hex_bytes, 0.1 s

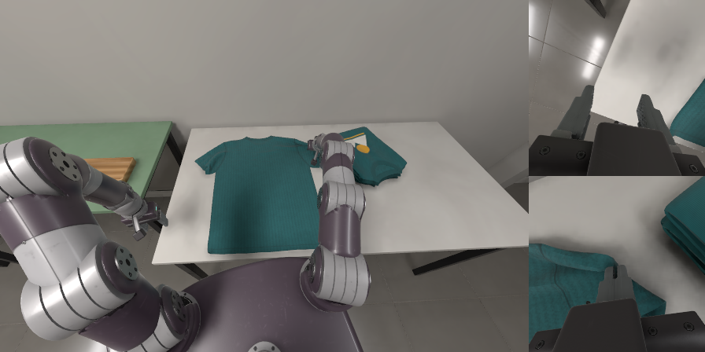R 272 729 764, 6 76 65, 99 1 -10, 3. L -396 653 282, -2 100 6, 96 0 29, 59. Base. Camera 1562, 0 79 61, 100 0 0

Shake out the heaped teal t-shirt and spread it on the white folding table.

7DE8A17DD7D3801823F087FC8007FE8008008006077FF7EC83C
